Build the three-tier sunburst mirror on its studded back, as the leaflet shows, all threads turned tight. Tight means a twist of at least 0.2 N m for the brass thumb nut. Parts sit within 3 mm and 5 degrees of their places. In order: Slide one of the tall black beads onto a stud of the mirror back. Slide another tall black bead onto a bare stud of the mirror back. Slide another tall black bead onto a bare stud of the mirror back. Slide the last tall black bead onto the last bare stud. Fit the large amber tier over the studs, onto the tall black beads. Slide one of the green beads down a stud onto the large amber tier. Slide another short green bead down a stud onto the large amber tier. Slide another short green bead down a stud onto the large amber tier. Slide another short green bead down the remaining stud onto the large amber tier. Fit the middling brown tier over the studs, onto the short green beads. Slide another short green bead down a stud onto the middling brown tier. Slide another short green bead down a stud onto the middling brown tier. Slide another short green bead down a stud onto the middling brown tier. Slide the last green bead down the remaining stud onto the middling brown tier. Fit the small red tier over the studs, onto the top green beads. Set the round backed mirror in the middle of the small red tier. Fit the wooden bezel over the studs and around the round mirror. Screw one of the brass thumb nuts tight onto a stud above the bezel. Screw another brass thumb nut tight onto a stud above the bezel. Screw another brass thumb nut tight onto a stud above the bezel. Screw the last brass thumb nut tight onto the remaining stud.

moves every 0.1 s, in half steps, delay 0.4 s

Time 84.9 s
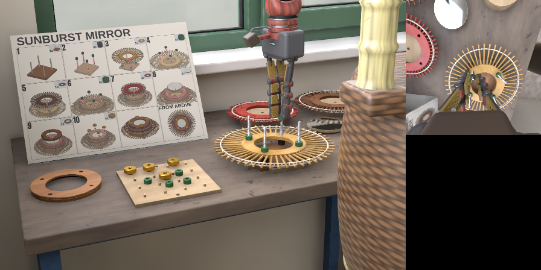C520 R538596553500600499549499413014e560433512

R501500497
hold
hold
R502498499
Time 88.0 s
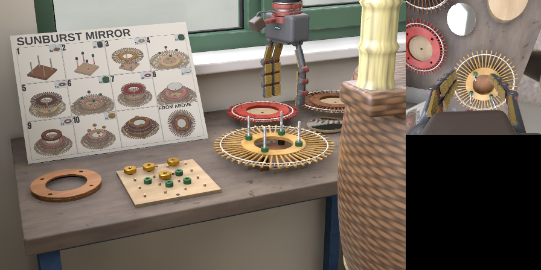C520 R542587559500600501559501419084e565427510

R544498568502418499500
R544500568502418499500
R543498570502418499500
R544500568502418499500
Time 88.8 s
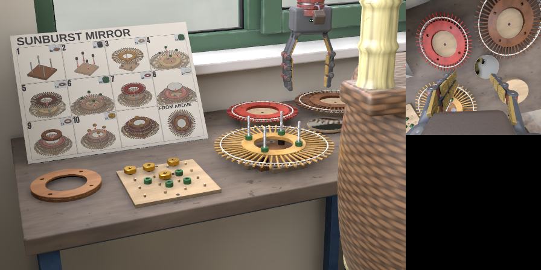C520 R559588588499600500598501519084e575436525

R531548545502460499500
R523558533502480499500
R511554515
R504540505
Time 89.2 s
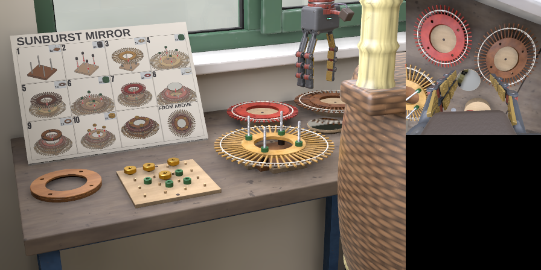C520 R567589601499600500577501564084e580442533

R499520498
hold
hold
hold
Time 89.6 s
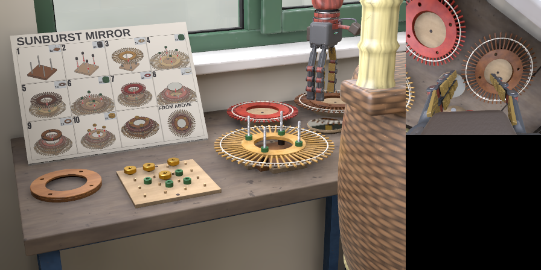C520 R572601610499600499558501581084e582453540

hold
hold
hold
hold
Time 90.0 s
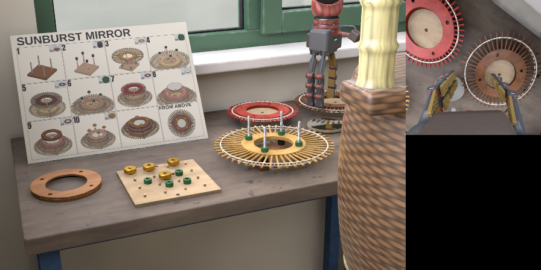C520 R572604610500600500558500581084e582455541

hold
R499498496
R501502496
R501504496
R503504495
R501504497
R501506497
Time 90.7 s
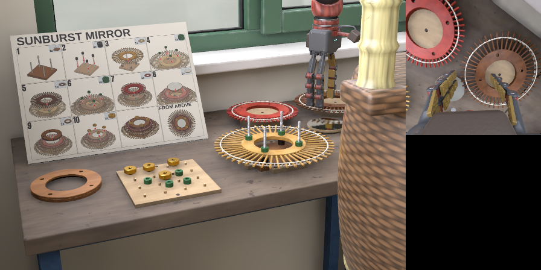C520 R572604610500600500559500581084e582455541

R501508497
R501510497
R501510497
R501508497
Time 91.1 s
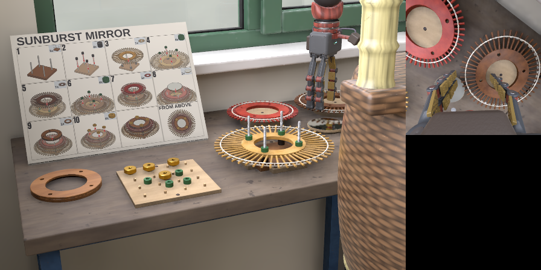C520 R572606610500600500559500581084e582456541

R501506497
R499508498
R499496498
hold
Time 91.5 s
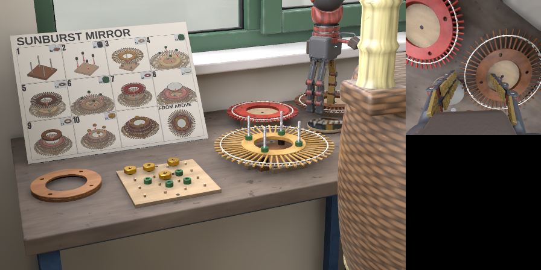C520 R572609610500600500559500581084e582458542

hold
hold
hold
hold
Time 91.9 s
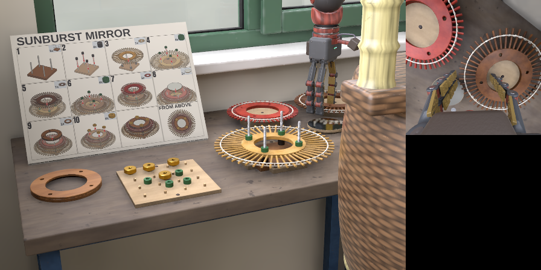C520 R572609610500600500559500581084e582459542

R501494497
hold
R501494497
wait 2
R499496498500500500473
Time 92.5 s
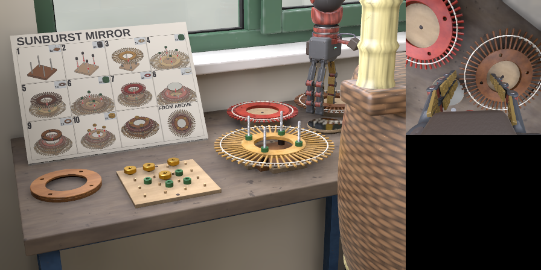C520 R572609610500600500559500581084e582459542

hold
hold
hold
hold
hold
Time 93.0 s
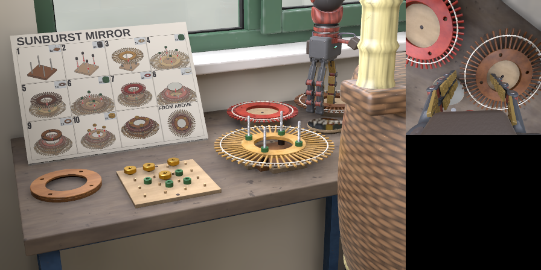C520 R572609610500600500559500581084e582458542

R501498497
hold
R501490497
R501478497
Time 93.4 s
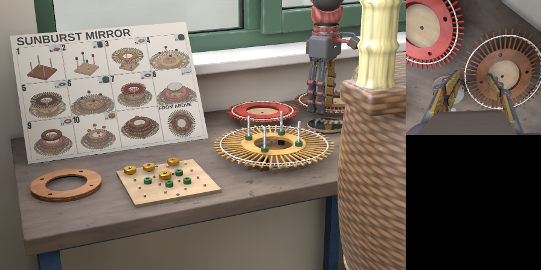C520 R572608610500600500559500581068e582458542

R502458499
R501436497
R493418485
R482408468
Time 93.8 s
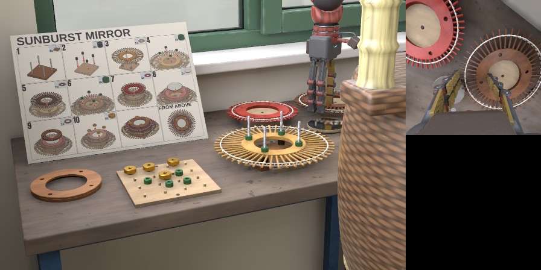C520 R572608609500600500559500581067e582458542

R465422444
R453450423
R446478408
R442492403
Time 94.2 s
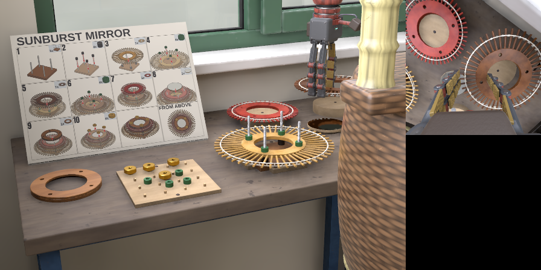C520 R572595608499600500559500581067e582449538

R441494405
R442498403
R442498403
R444498402
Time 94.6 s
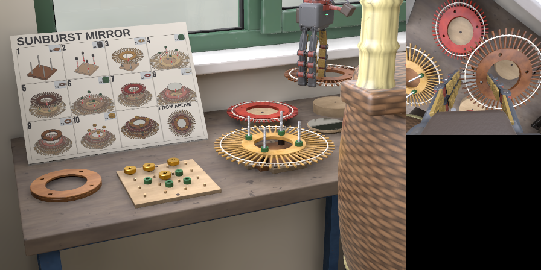C520 R562586592500600501559499581067e578436527

R444496402
R445496404
R443496405
R443498405
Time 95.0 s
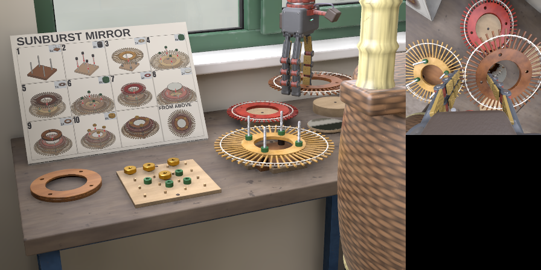C520 R549586572500600501559499581067e571430517

R442498403
R444498402
R445498406
R449500411
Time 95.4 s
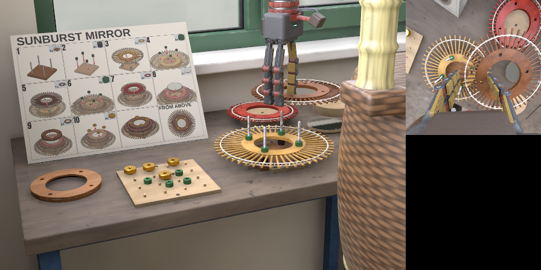C520 R537586552500600501559499581067e563426507

R459508431
R477520459
R493522483
R499512496
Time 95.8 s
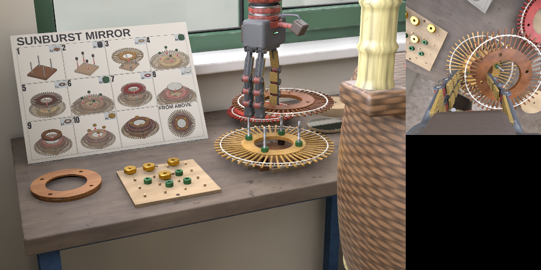C520 R526586533501600501559499581067e556423497

R502500499
hold
hold
hold
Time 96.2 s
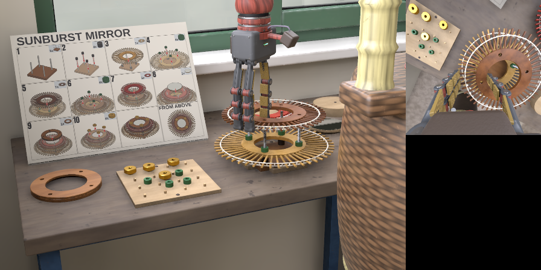C520 R521590525500600500559500581067e551425494

hold
R503498501
R503500503
R503504501
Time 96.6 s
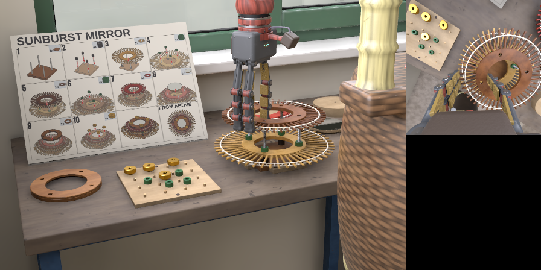C520 R521590525500600500559500581067e551425494

R502504499
R502504499
R502504499
R503506497
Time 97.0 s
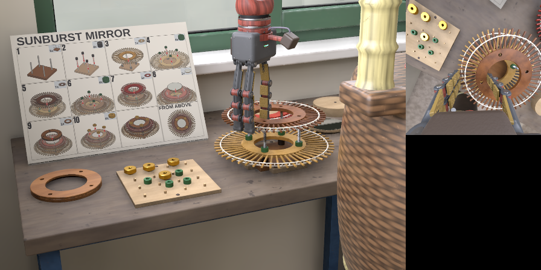C520 R521591526500600500559500581067e551425494

R501508497
hold
hold
hold
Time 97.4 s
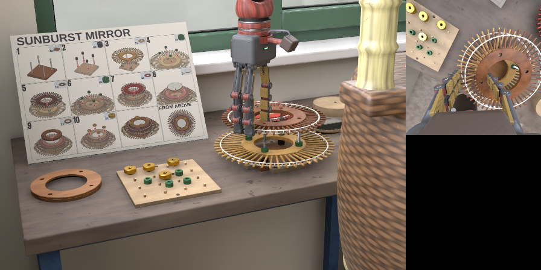C520 R521592526500600500559500581067e550426495

hold
hold
R504496499
hold
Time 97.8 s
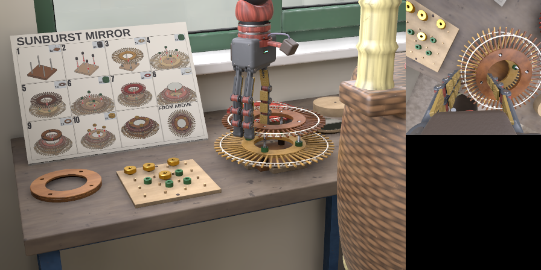C520 R521593525500600500559500581067e549427496

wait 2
R502510499
R502524499
R502536499
R502538499
R502528499
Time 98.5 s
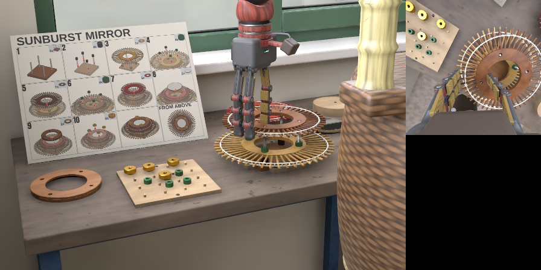C520 R521593526500600500559500581067e549427496

R503518497
hold
hold
hold
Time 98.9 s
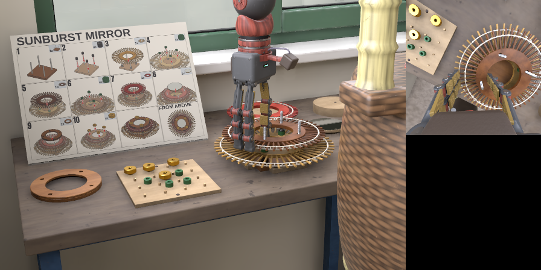C520 R521601526500600500559500581067e546433499

hold
R502498499500502500525
hold
hold
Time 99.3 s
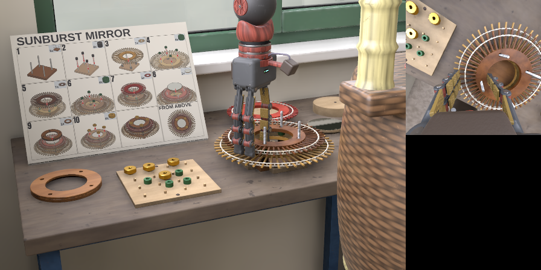C520 R521603525500600500559500581067e545435500

hold
R502498499
hold
hold
hold
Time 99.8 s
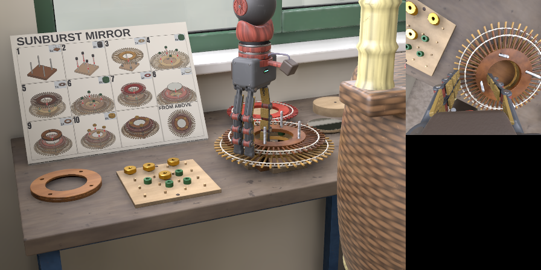C520 R521603526500600500559500581071e545435500

hold
hold
R502482499500498500460
R504464499500498500460
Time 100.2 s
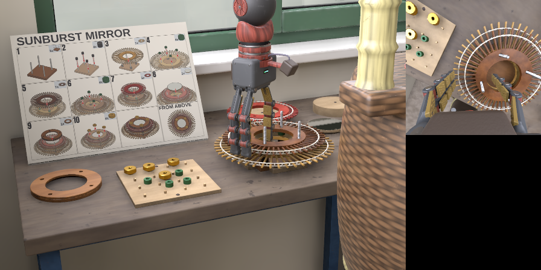C520 R521603526500600500559500581092e545435500

R502440499500500500460
R500428494500500500500
R474432483500496500500
R447452466500488500460
R423476455499476498460
R413494450500464500460
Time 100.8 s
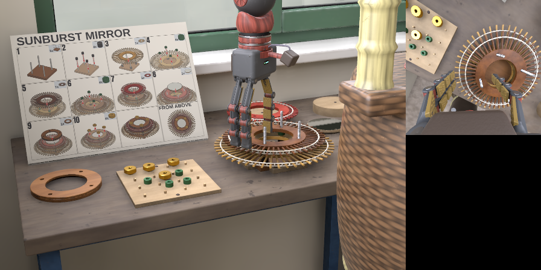C520 R521597526500600500559500581092e548430498

R410506447498456501461
R414514446498454501500
R422530451498454501500
R435548460499458503500
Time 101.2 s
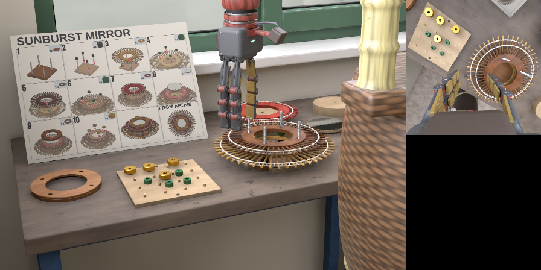C520 R512587520500600501552499586064e547424489

R456566472499470503500
R473574481499480503500
R491568490
R499552496
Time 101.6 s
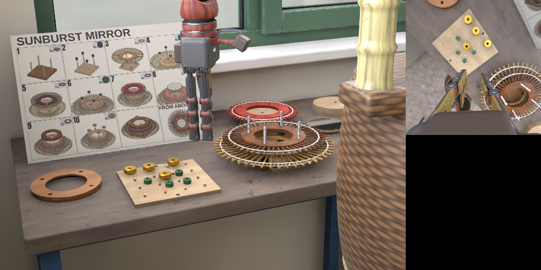C520 R494591509501600500522499598028e535428484

R504536499
R504524499
R502510499
hold
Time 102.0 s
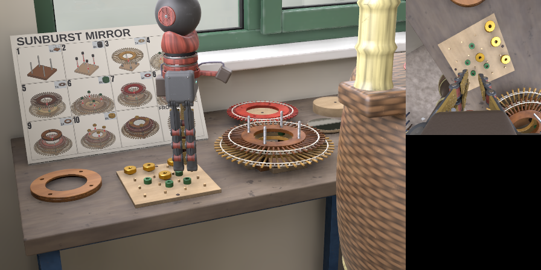C520 R486605505501600500506500600025e525440485

hold
hold
R504498499500500500484
hold
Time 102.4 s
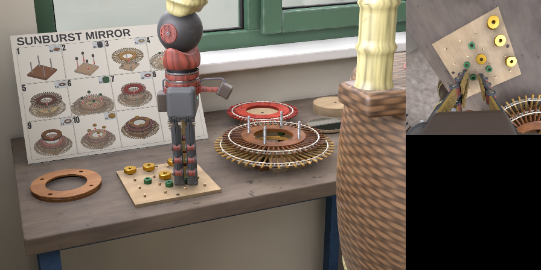C520 R486611505500600500506500600025e522445486

hold
R501496497
hold
hold
R502496499
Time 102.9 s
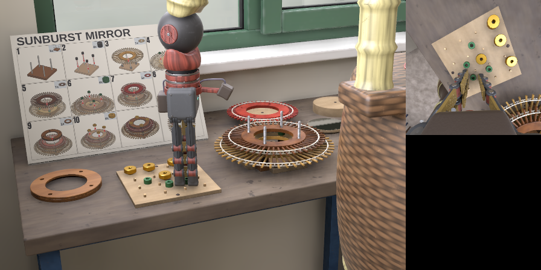C520 R487611505500600500506500600025e522445487

hold
R502490499
R502478499
R502460499
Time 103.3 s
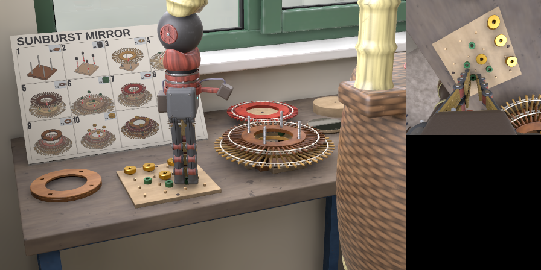C520 R486611505500600500506500600014e522445486

R502440499
R507420502
R519404507
R540408519
R563426535
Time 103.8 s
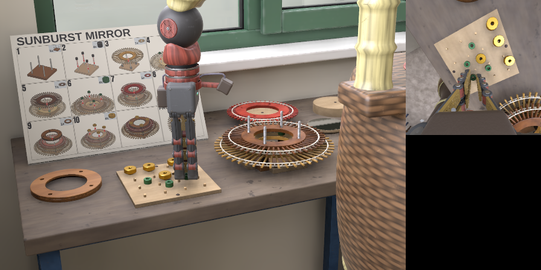C520 R487608505500600500506500600013e524442486

R583452545
R593476550
R598492551
R600498552
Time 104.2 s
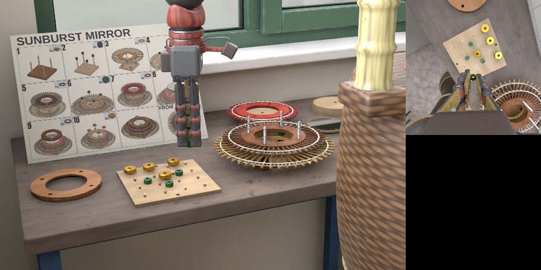C520 R490590507499600500506500600013e534428482

R596502551
R590506547
R570516535
R541526518
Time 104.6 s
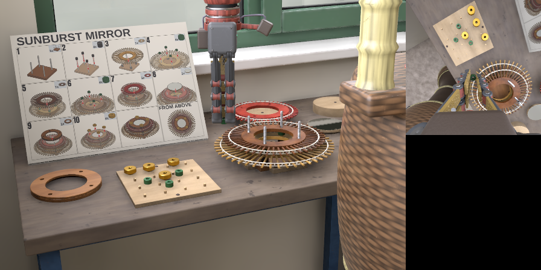C520 R508584517499600499506501600013e547422487

R516526505
hold
R502500499
hold
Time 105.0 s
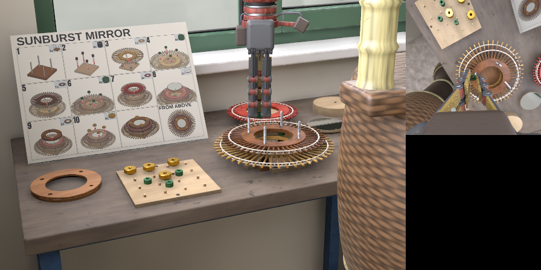C520 R525585527499600499506501600013e555422493

hold
hold
R502502499
R502508499
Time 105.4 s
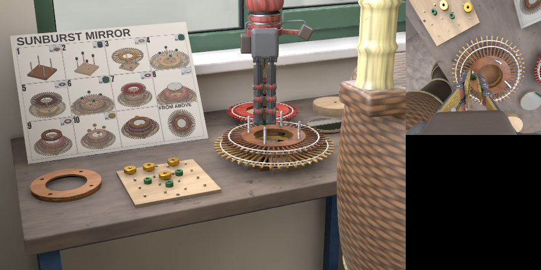C520 R526589528500600500506500600013e554424495

R502514499
R504520499
R504530499
R504538499
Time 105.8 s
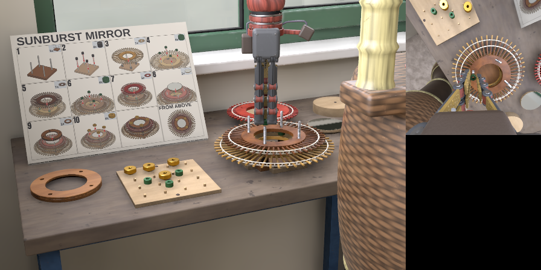C520 R527589528500600500506500600013e554424495

R502532499
R502520499
R501508497
hold
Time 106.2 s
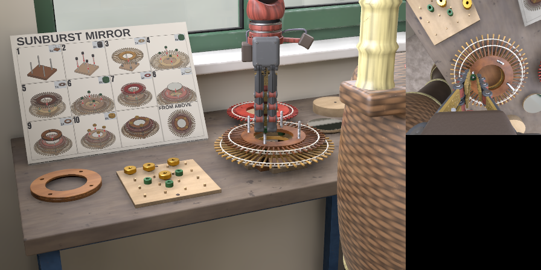C520 R527593528500600500506500600013e552428498

hold
R502498499501500502510
R502498499500500500508
hold
